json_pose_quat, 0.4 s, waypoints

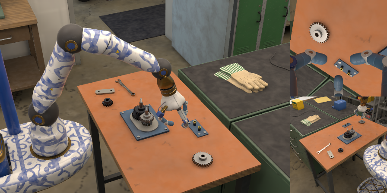R 537 -183 132, 26 -14 -96, -6 99 -16, 46, tips 0 -31 133, 27 15 132, -27 15 132. Base. Camera -28 -1233 1078, 31 76 -57, 92 -39 -2
{"arm": {"position": [0.537, -0.183, 0.132], "rotation": [0.127, -0.038, 0.988, -0.077], "gripper": 0.046, "thumb": [0.000, -0.031, 0.133], "index": [0.027, 0.015, 0.132], "middle": [-0.027, 0.015, 0.132]}, "base": [0.000, 0.000, 0.000]}

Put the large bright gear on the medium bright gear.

{"arm": {"position": [0.563, -0.256, 0.094], "rotation": [0.194, -0.047, 0.973, -0.114], "gripper": 0.045, "thumb": [0.000, -0.030, 0.132], "middle": [-0.026, 0.016, 0.133]}}
